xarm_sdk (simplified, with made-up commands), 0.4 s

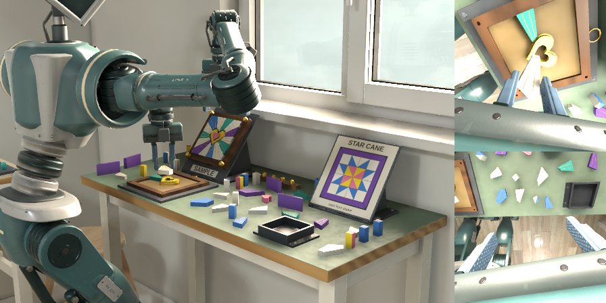R 300 -310 281, 0 0 -100, 20 -98 0, 110. L 316 -23 76, -2 -4 -100, 85 -53 1, 35. Base. Camera -763 -1481 572, 65 72 -25, 74 -68 -2
right.set_servo_cartesian([300.0, -309.9, 280.7, 179.8, 0.3, 11.8])
right.set_gripper_position(850)
left.set_servo_cartesian([316.0, -23.4, 76.1, 179.6, 2.5, 58.0])
left.set_gripper_position(268)
base.move(0.0, 0.0, 0.0)

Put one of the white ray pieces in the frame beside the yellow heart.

right.set_servo_cartesian([299.9, -309.7, 281.0, 179.8, 0.2, 11.8])
left.set_servo_cartesian([294.4, -41.8, 53.5, 179.6, 2.9, 39.5])
left.set_gripper_position(239)
base.move(-0.2, 0.0, 0.0)
